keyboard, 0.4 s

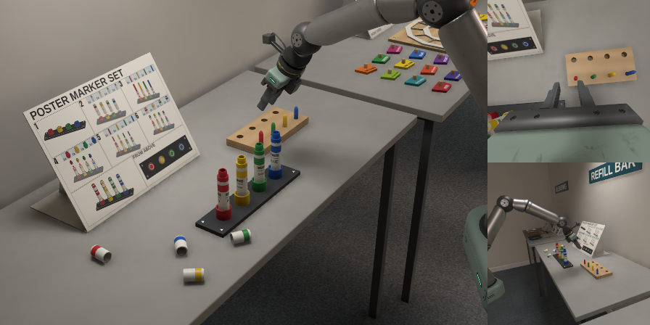R 50 771 1616, -41 87 28, 59 2 81, 34. Base. Camera 1712, -1 51 86, 100 1 0

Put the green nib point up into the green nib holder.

> d20 f54 w66 k7 e6 l9
